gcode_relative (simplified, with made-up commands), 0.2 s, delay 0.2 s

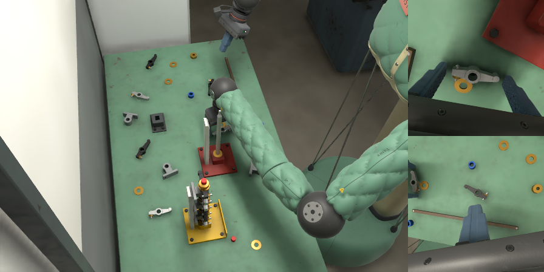R 562 -358 941, 40 15 -90, 34 -94 0, 0. L 618 -117 780, 0 0 -100, 97 23 0, 90. Base. Camera 856 728 1981, -12 -56 -82, -98 20 0

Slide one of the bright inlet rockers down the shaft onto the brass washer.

T2 G91 G1 X0.3 Y0.2 Z0.1 A0.2 B0.0 C0.0 S50.1
